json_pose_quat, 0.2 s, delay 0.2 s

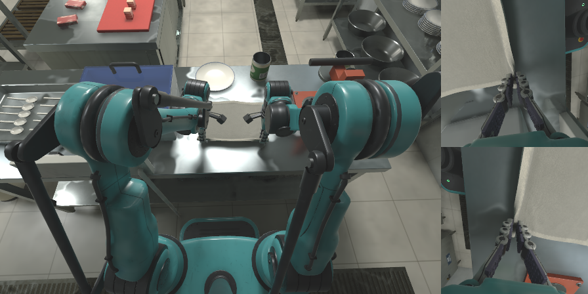R 479 -187 48, -4 0 -100, 100 -6 -4, 9. L 488 56 49, -4 1 -100, -100 6 4, 8. Camera 47 -2 798, 47 -1 -88, -3 -100 0
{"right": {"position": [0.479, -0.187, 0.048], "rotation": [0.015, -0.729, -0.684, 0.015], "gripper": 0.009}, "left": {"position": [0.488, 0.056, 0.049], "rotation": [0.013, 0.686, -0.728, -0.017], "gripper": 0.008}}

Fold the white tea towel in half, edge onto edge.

{"right": {"position": [0.553, -0.190, 0.095], "rotation": [0.052, -0.728, -0.682, 0.052], "gripper": 0.008}, "left": {"position": [0.563, 0.053, 0.097], "rotation": [0.049, 0.684, -0.726, -0.054]}}
